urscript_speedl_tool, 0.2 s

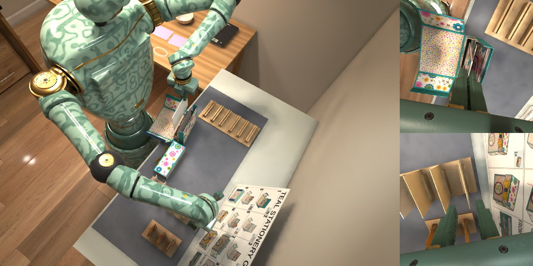R 50 915 126, -2 100 2, 83 3 -55, 28. L -9 842 597, 5 100 1, 92 -4 -40, 1. Base. Camera 1875, 6 89 46, 100 -7 0

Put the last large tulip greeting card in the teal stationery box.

speedl(in_tool([0.000, 0.000, 0.000, 0.00, 0.00, 0.00]), a=5) # right
rq_move(190) # right
speedl(in_tool([-0.003, 0.055, 0.050, 0.00, 0.00, 0.00]), a=5) # left
rq_move(255) # left
set_base([0.000, 0.000, 0.00])
